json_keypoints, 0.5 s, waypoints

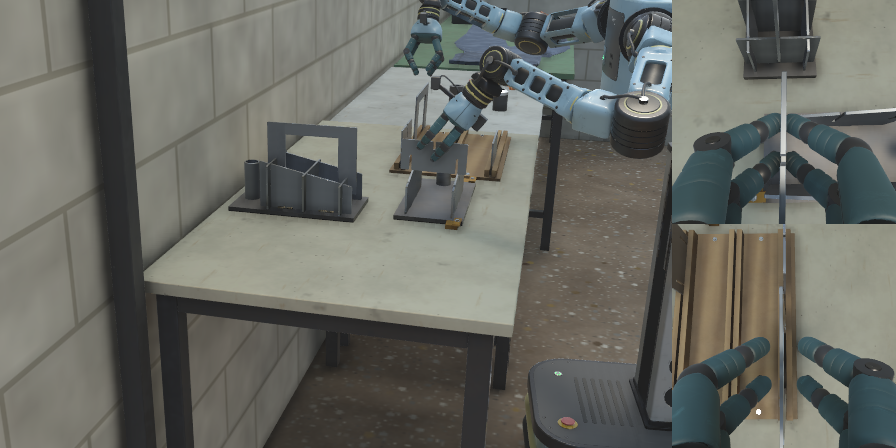R 550 -322 200, 5 47 -88, 99 -10 0, 21, tips 19 -19 131, 19 19 131, -19 19 131, -19 -19 131. L 502 280 140, 60 -7 -80, -13 -99 -2, 0, tips 18 6 130, 19 -7 130, -19 -7 131, -19 7 131. Base. Camera 452 1985 597, 13 -93 -35, -99 -14 1
{"right": {"points": [544.2, -378.6, 305.6, 529.5, -320.0, 199.9, 570.7, -324.3, 199.9], "thumb": [18.5, -18.6, 131.1], "index": [18.6, 19.0, 130.9], "middle": [-18.6, 18.8, 130.6], "ring": [-18.6, -18.9, 131.1]}, "left": {"points": [430.4, 287.7, 235.5, 500.9, 270.0, 139.4, 503.6, 289.8, 139.8], "thumb": [18.4, 6.3, 129.9], "index": [18.6, -7.0, 130.5], "middle": [-18.6, -6.7, 131.0], "ring": [-18.6, 6.6, 130.9]}, "base": [0.0, 0.0, 0.000]}

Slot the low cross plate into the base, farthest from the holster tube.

{"right": {"points": [544.1, -378.9, 305.5, 529.2, -320.2, 199.9, 570.8, -324.5, 199.9], "index": [18.6, 19.3, 131.0], "middle": [-18.6, 19.1, 130.7]}, "left": {"points": [432.3, 287.8, 198.4, 502.7, 273.0, 101.8, 504.6, 293.0, 102.2], "thumb": [18.4, -16.7, 115.2], "index": [18.6, 27.2, 104.4], "middle": [-18.6, 29.3, 103.0], "ring": [-18.6, -28.4, 102.9]}}
